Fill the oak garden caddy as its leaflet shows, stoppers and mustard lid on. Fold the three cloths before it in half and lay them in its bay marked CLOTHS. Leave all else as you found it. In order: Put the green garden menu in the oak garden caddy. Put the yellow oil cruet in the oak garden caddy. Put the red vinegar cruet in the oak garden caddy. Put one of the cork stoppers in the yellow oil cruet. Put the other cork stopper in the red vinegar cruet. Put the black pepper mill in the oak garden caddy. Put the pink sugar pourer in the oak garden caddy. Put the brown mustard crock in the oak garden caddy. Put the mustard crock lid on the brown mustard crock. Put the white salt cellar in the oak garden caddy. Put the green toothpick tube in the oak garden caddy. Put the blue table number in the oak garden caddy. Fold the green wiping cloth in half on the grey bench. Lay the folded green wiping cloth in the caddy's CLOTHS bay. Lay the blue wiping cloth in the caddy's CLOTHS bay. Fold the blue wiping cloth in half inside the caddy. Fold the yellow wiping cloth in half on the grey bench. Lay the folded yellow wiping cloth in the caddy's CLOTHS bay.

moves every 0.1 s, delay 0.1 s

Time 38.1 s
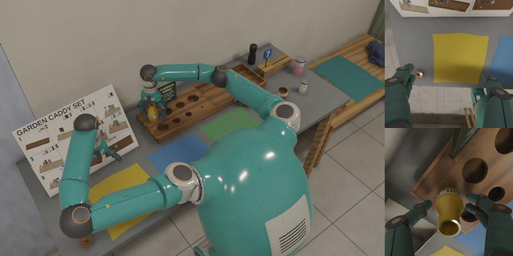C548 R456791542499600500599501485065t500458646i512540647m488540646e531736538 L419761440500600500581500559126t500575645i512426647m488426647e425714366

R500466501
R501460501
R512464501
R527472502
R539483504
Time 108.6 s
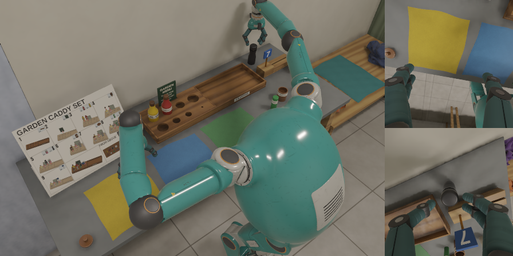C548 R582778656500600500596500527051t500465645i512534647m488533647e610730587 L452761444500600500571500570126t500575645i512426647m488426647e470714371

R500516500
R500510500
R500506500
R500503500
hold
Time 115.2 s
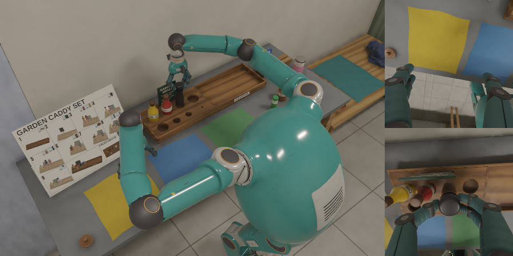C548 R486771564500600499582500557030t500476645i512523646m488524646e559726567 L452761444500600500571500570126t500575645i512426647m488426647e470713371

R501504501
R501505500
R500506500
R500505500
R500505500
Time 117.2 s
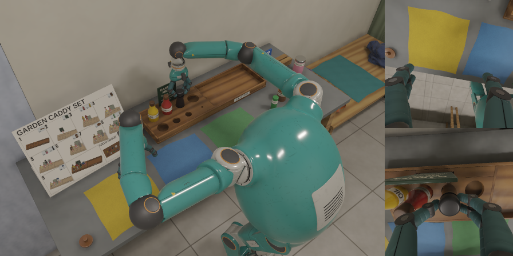C548 R486781564500600500582500558030t500476645i512523646m488524646e560731569 L452761443500600500571500570126t500575645i512426647m488426647e470713371

hold
R500500500
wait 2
Rt500514495i500489497m500487496
Rt500503499i500497499m500497499
Rt500499500i500501500m500501500
Rt500498500i500503500m500503500
Rt500497500i500504500m500504500
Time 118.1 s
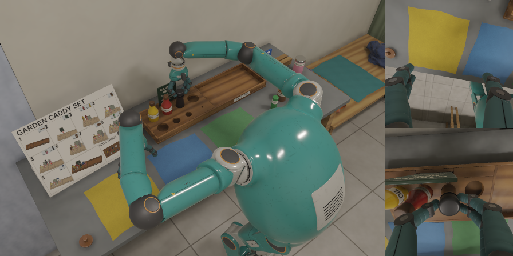C548 R486780564500600499582500557034t500474645i512524646m488525647e560731569 L452761444500600500571500570126t500575645i512426647m488426647e470713371

Rt500495500i500506500m500506500
Rt500486500i500513500m500513500
Rt500484500i500516500m500516500
hold
Rt500493500i500508500
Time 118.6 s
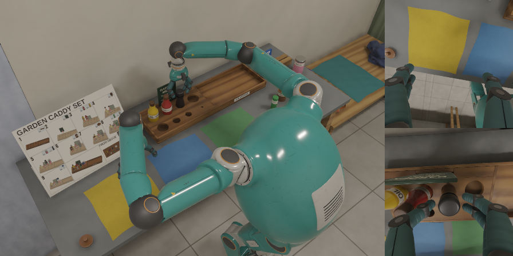C548 R486780564500600499582500557062t500460645i512538646m488539647e560731569 L452761444500600500571500570126t500575645i512426647m488426647e470713371

hold
hold
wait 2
R500499500
R500496500
R500490500
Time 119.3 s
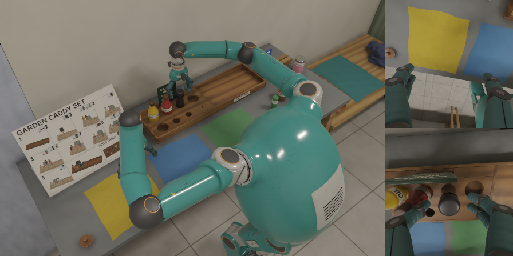C548 R486780564500600499582500557071t500455645i512544646m488544647e560731569 L452761444500600500571500570126t500575645i512426647m488426647e470713371

R500481500
R502474501
R507469504500501500500
R516471508500504500500
R529482512500508500500
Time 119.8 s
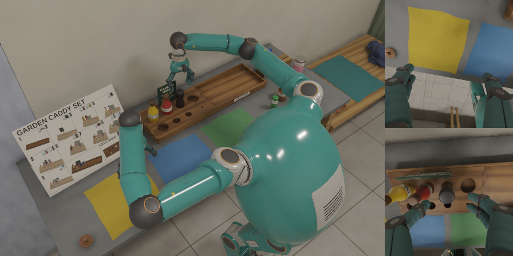C548 R489766565500600499583500555071t500455645i512544646m488544647e562724570 L452761444500600500571500570126t500575645i512426647m488426647e470713371

R539494517500511500500
R543499519500513500500
R544500519500513500500
R544499518500512499500
R544500518500512499500
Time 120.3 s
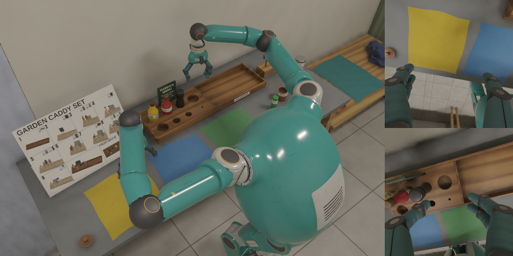C548 R512765575500600500593500535071t500455645i512544646m488544647e584724581 L452761444500600500571500570126t500575645i512426647m488426647e470713371

R543499519500512500500
R543499519499513500500
R544499519499513499500
R544500519500512499500
R543500519500512499500
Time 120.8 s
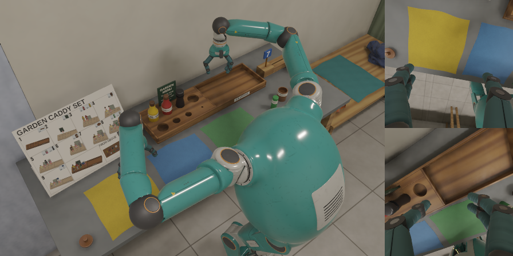C548 R535764585500600500599500513071t500455645i512544646m488544647e608723586 L452761444500600500571500570126t500575645i512426647m488426647e470713371

R543499519500512500500
R543499519500512500500
R544500519500512500500
R543501519500511499500e540490489
R543500520500510499500e537491488
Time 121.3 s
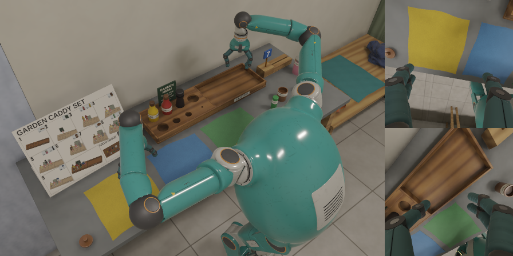C548 R559764595500600500600500491071t500455645i512544646m488544647e631720583 L452761444500600500571500570126t500575645i512426647m488426647e470713371

R543500520500510500500
R544501520500510500500
R543501520500509500500
R543500520500509499500
R543501520500509499500
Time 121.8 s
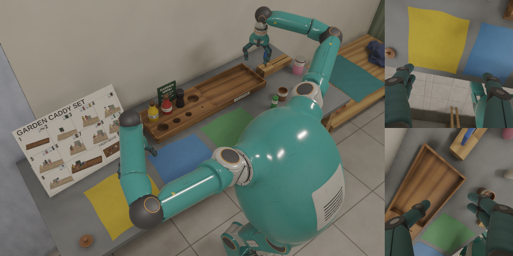C548 R582765606500600500596500473071t500455645i512544646m488544647e649717575 L452761444500600500571500570126t500575645i512426647m488426647e470713371

R543501520500509500500
R543501521500509500500
R543501520500509499500
R543501520500509499500
R543501520501509500500
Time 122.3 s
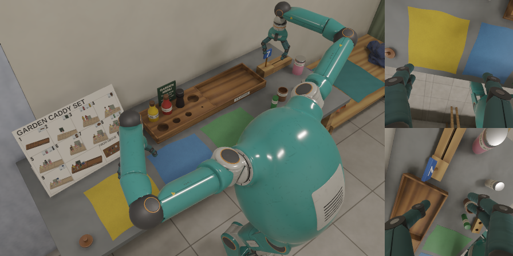C548 R605765617500600500590500457071t500455645i512544646m488544647e659713566 L452761444500600500571500570126t500575645i512426647m488426647e470713371

R543501520501509500500
R543501520500509499500
R543501520500509499500
R543503520500509500500
R540506519500508500500
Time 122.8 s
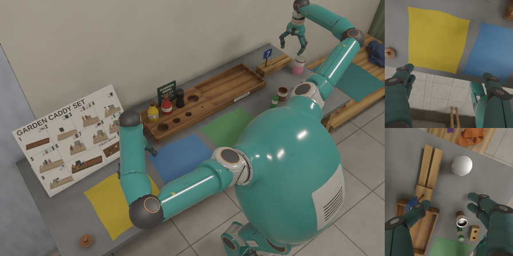C548 R629766628500600500582500442071t500455645i512544646m488544647e663711562 L452761444500600500571500570126t500575645i512426647m488426647e470713371

R535511517501506499500
R526516514501504499500
R518517510
R511513507500500500500
R506508504
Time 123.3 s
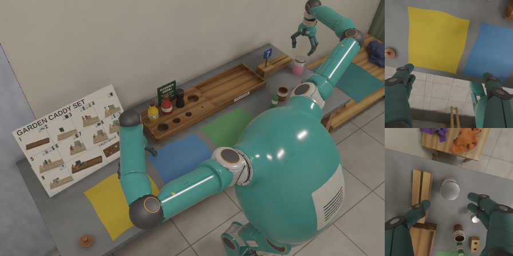C548 R642773635500600500578500437071t500455645i512544646m488544647e662712563 L452761444500600500571500570126t500575645i512426647m488426647e470713371

hold
R500501500
hold
hold
R500502500
R500504500
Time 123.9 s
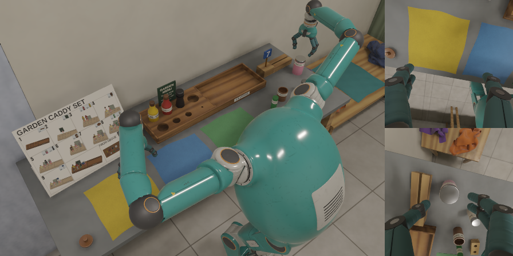C548 R642774635500600500578500437071t500455645i512544646m488544647e662712563 L452761444500600500571500570126t500575645i512426647m488426647e470713371

R500509499
R500514499
R500518499
R499521500
R500522500
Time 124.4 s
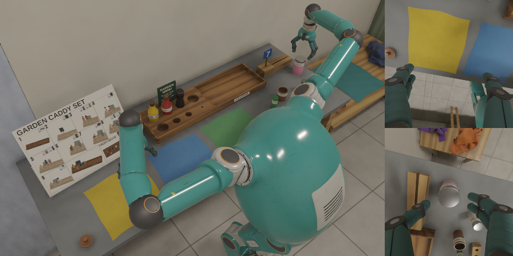C548 R642781635500600500578500437071t500455645i512544646m488544647e662713564 L452761444500600500571500570126t500575645i512426647m488426647e470713371

R500522500
R500519500
R500516499
R499510500
R500506500
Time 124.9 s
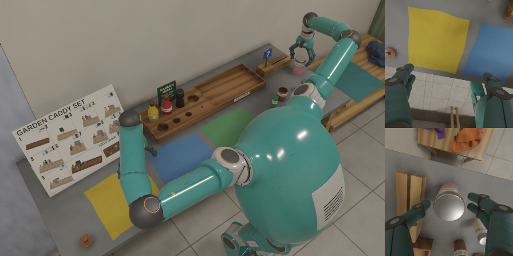C548 R642791635500600500578500437071t500455645i512544646m488544647e661715565 L452761444500600500571500570126t500575645i512426647m488426647e470713371

hold
R500501500
R500500500
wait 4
R501500500
hold
hold
hold
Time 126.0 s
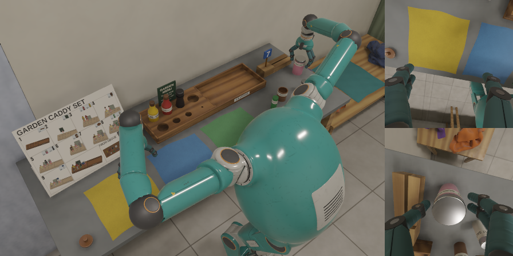C548 R642792635500600500578500437071t500455645i512544646m488544647e661715565 L452761444500600500571500570126t500575645i512426647m488426647e470713371

Rt500509500i500491500m500492500
Rt500512500i500488500m500488500
Rt500512500i500488500m500488500
Rt500511500i500489500m500488500
Rt500505499i500497499m500497499
Rt500511497i500493498m500493498
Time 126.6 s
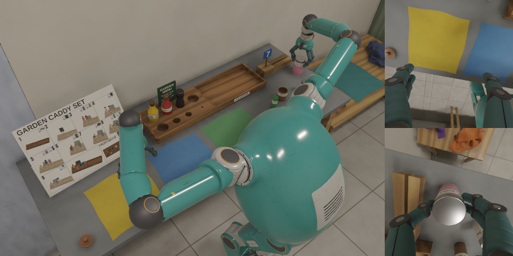C548 R642792635500600500578500437047t500468645i512532646m488532646e661715565 L452761444500600500571500570126t500575645i512426647m488426647e470713371

Rt500519495i500487497m500487497
Rt500521494i500485496m500485496
Rt500522494i500483496m500482496
Ri500482496
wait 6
R500496500
R500492500
R500485500
R500478500
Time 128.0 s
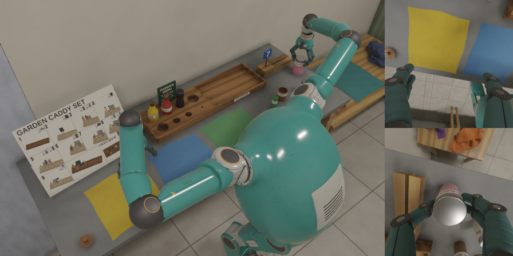C548 R642790635500600500578500437045t500469645i512531646m488532646e662714565 L452761444500600500571500570126t500575645i512426647m488426647e470713371

R498469499
R495465497
R484470490
R471480481
R463490476
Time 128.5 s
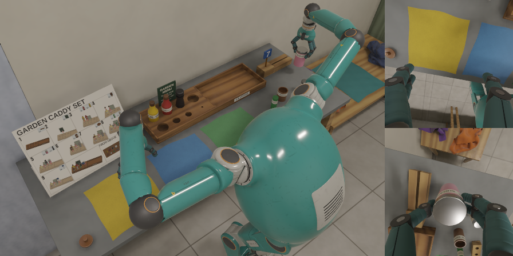C548 R637775632500600500578500437045t500469645i512531646m488532646e663711561 L452761444500600500571500570126t500575645i512426647m488426647e470713371

R461496474
R461499473
R461499473
R461498474
R460499475499500501500
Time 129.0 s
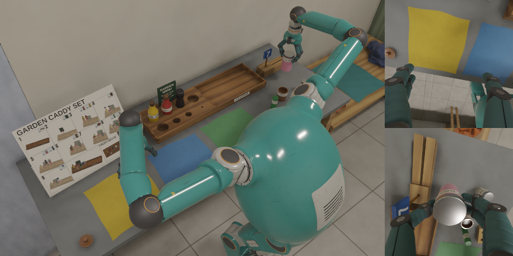C548 R617774618501600501578500437045t500469645i512531646m488532646e663709560 L452761444500600500571500570126t500575645i512426647m488426647e470713371

R459499476
R458499477
R458499478
R458499479
R457499480499501500500
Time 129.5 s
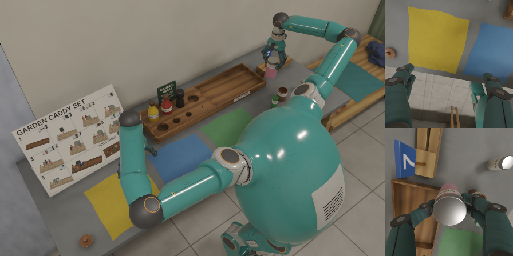C548 R595773605500600500578500437045t500469645i512531646m488531646e657714568 L452761444500600500571500570126t500575645i512426647m488426647e470713371

R456499481499503500500e475515522
R455500483500503501500
R455499484500503501500
R456500485
R455500486500502500500
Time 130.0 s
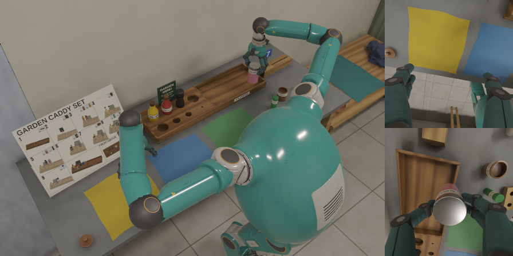C548 R571773596500600499575500434045t500469645i512531646m488531646e641723580 L452761444500600500571500570126t500575645i512426647m488426647e470713371

R455501486500503500500
R454500486500503501500
R455500487500502501500
R455500487500502500500
R455500486500503500500
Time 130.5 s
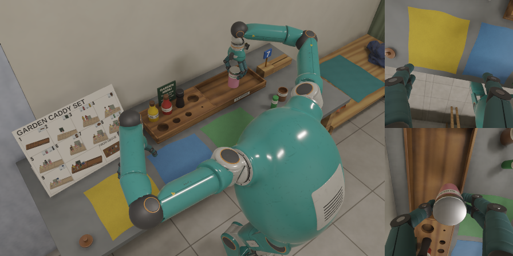C548 R546774589500600499572500431045t500469645i512531646m488531646e617729586 L452761444500600500571500570126t500575645i512426647m488426647e470713371

R454500486
R455500486500502501500
R455500487500503500500
R455500487500503500500
R455500487501502501500
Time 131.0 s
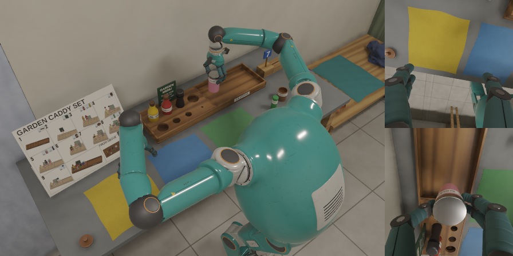C548 R522774581501600499568499427045t500469645i512531646m488531646e592732585 L452761444500600500571500570126t500575645i512426647m488426647e470713371

R459500487501502501500
R464501488500502501500
R473505492
R482509495500501500500
R491509498
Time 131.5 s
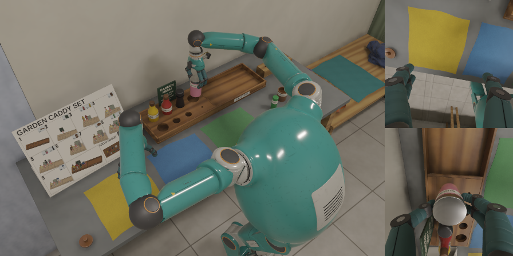C548 R503776576500600499566499425045t500469645i512531646m488531646e575733579 L452761444500600500571500570126t500575645i512426647m488426647e470713371

R498507499
hold
R501501500
hold
hold
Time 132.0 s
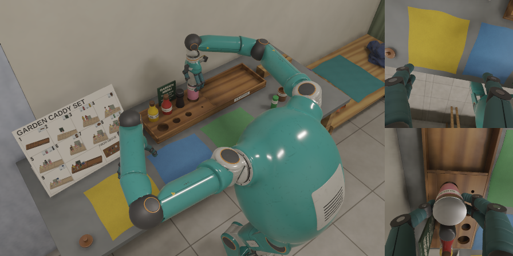C548 R502779575500600499566500425045t500469645i512531646m488531646e575734579 L452761444500600500571500570126t500575645i512426647m488426647e470713371

hold
R500500500
R500501500
R500503500
R500504499
R500505499
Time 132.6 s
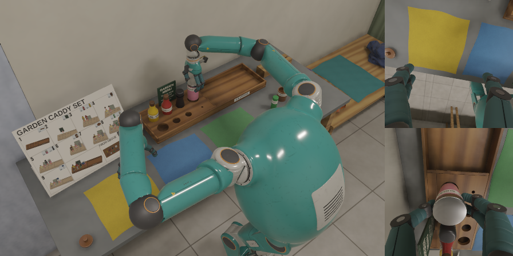C548 R502781575500600499566499425045t500469645i512531646m488531646e575735579 L452761444500600500571500570126t500575645i512426647m488426647e470713371

R500504500
R500504500
R500504500
R500505500
R500505500
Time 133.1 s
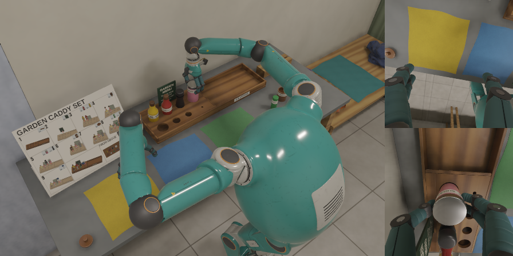C548 R502783575500600499566500425045t500469645i512531646m488531646e575736579 L452761444500600500571500570126t500575645i512426647m488426647e470713371

R500505500
R500504500
R500504500
R500504500
R501505500
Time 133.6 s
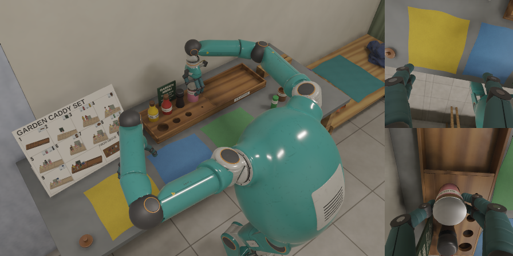C548 R502786575500600499566499425045t500469645i512531646m488531646e575738579 L452761444500600500571500570126t500575645i512426647m488426647e470713371

R501504500
R500504500
R500504500
R500505500
R500504500
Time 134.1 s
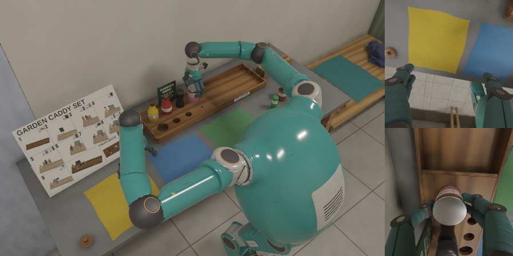C548 R502789575500600499566500425045t500469645i512531646m488531646e576739579 L452761444500600500571500570126t500575645i512426647m488426647e470713371

R500503500
R500499500
hold
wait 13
Rt500519495i500485497m500485497 L499500499t500497500i500503500m500503500
R501500500t500508498i500494499m500494499 L498500498t500489500i500511500m500511500
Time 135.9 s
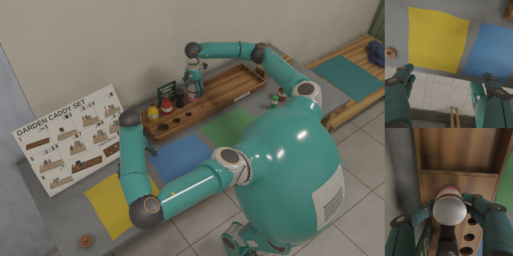C548 R502789575500600499566500425045t500469645i512531646m488531646e576739579 L452761444500600500571500570126t500575645i512426647m488426647e470713371

Rt500499500i500501500m500501500 L496501496500499500500t500488500i500512500m500512500
Rt500498500i500502500m500502500 L494501494t500489500i500511500m500511500
Rt500497500i500503500m500503500 L492501492500498500500t500492500i500511500m500511500
R500500500t500497500i500504500m500504500 L490502490500498500500t500494500i500511500m500511500
R500497500t500491500i500509500m500509500 L488503487500498500500t500495500i500511500m500511500
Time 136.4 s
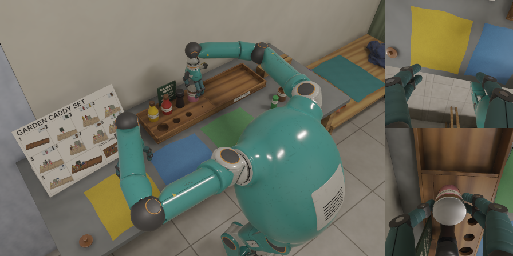C548 R502789575500600499566500425051t500465645i512533646m488534646e576739579 L449761441500600500570500572100t500560646i512443647m488443647e472714369

R500492500m500507500 L485503485500497500500t500494500i500511500m500511500
R500483500 L483503483500497500500t500493500i500511500m500511500
R501475500m500502500 L482503482500497500500t500492500i500511500m500511500
R506469500500499500500 L482503482500497501500t500492500i500511500m500511500
R515470501500498500500 L481503481500496501500t500491500i500512500m500512500
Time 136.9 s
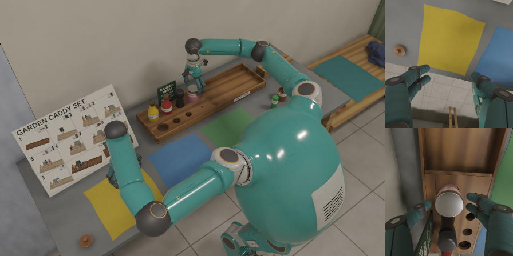C548 R502781575500600499566500425067t500457645i512541646m488541646e576734579 L440763432500600501566499575074t500550646i512459647m488459647e476714366

R528480503500495500500 L481503481500496500500t500491500i500512500m500512500
R540492504500491500500 L481503481499496500500t500491500i500506500m500506500
R546499504500490500500 L481503482499497500500t500490500i500506500m500506500e502503497
R547499504500490500500 L481503482500497500500t500489500
R547500504500490499500 L481503481500496501500t500495499i500502499m500502499
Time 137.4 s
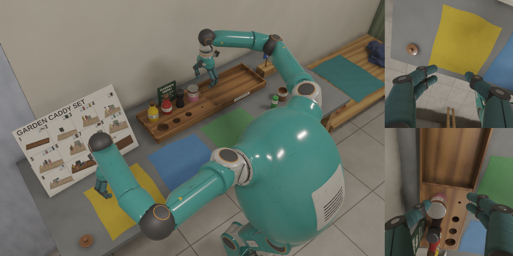C548 R521774577499600500575501434067t500457645i512542646m488541647e596732586 L430765422500600500561500579048t500537646i512471647m488471647e477714364

R547500504500490499500 L481504480500496501500t500492498i500508498m500508498
R547500504499491499500 L481504481500497500500t500496500i500501500m500501500
R546500504499491499500 L481503482500497500500t500492498i500505499m500505499
R546500504500490500500 L481504482499496500500t500482495i500512497m500512497
R547500504500490500500 L481506481499495500500t500499500i500498500m500498500
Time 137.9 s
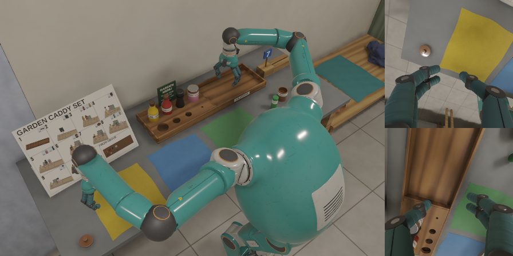C548 R546774579500600500586500449067t500457645i512542646m488541647e622729586 L420767411500600500555499583032t500526645i512477646m488477646e478714364

R547499504500491499500 L482509482500495501500t500504502i500495501m500495501
R546499504500491499500 L483512484500496501500
R546500504500490500500 L484516485500497500500
R546501504500490500500 L485518487500497500500
R547502504499490499500 L487521489500497501500
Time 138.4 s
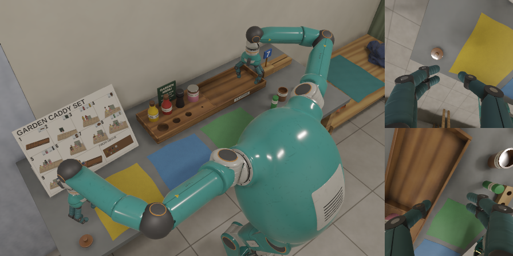C548 R571774581499600501594501465067t500457645i512542646m488541647e648720576 L411773402501600500549499587035t500527646i512474646m488474646e476714366

R547504503499490499500 L489522492500497501500e495505502
R546507503500492500500 L491521494500497500500
R545509503500495500500e530474460 L492519495500497500500
R544511502500496500500e525479462 L495518495499497500500
R541512502500496500500 L496514496
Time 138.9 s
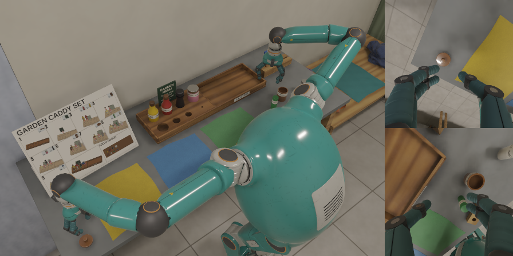C548 R596777583500600500598500478067t500457645i512542646m488541647e666706555 L406784398500600500544500590035t500527646i512474646m488474646e473716368

R535510501500496500500 L496511497500499501500
R528509500500497499500 L497510498500499500500
R519506501500498499500 L497506498500499500500
R511504501 L498503499
R505502501500499500500
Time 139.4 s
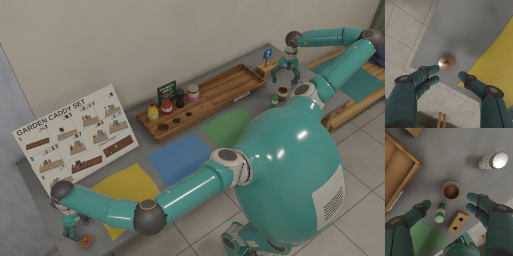C548 R611782583500600500599500484067t500457645i512542646m488541647e671701545 L404789397500600500542500591035t500527646i512474646m488474646e472716369

hold
L500500500
hold
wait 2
R500502500
R499506500
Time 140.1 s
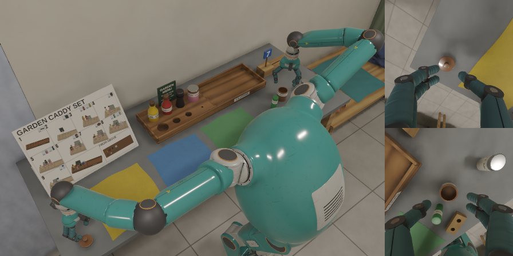C548 R612782583500600500599500485067t500457645i512542646m488541647e671701545 L404789397500600500542500591035t500527646i512474646m488474646e472716369

R499511500
R499515501
R499520501
R499523500
R499522500
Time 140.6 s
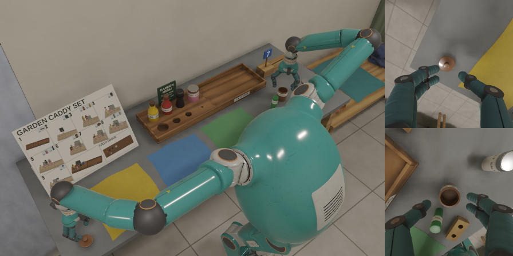C548 R611791584500600500599500485067t500457645i512542646m488541647e669702549 L404789397500600500542500591035t500527646i512474646m488474646e472716369

R500518500
R500512500
R500507499
R500504500
hold
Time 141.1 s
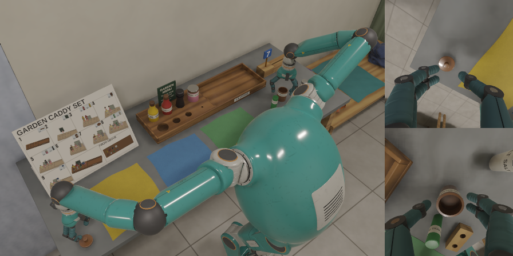C548 R611798584500600500599500485067t500457645i512542646m488541647e668703551 L404789397500600500542500591035t500527646i512474646m488474646e472716369

R500500500
hold
Rt500504500i500496500m500496500
Rt500512500i500488500m500488500
Rt500512500m500488500
Rt500512500i500488500m500488500
Rt500502500i500498500m500498500
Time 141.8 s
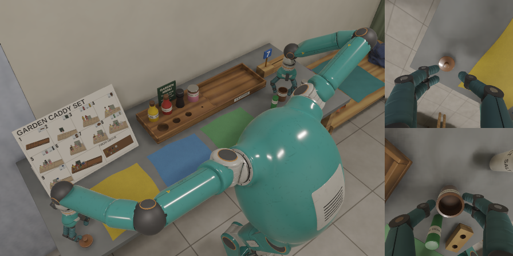C548 R611798584500600500599500485045t500468645i512531646m488531647e668703551 L404789397500600500542500591035t500527646i512474646m488474646e472716369

Rt500506499i500495499m500496499
Rt500513496i500490497m500491497
Rt500518495i500486497m500487497
Rm500487497
Rt500519495i500484497m500485497
hold
hold
Rm500485496
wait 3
R500496500
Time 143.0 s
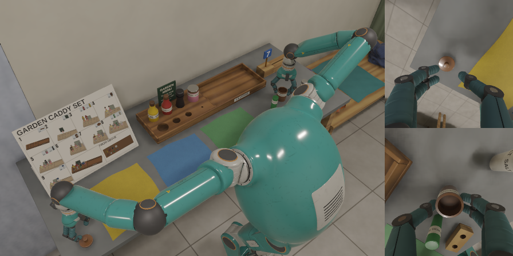C548 R611798584500600500599500485041t500471645i512529646m488529646e668703551 L404789397500600500542500591035t500527646i512474646m488474646e472716369

R500492500
R499485500
R499478501
R498469501
R494465500e505500493
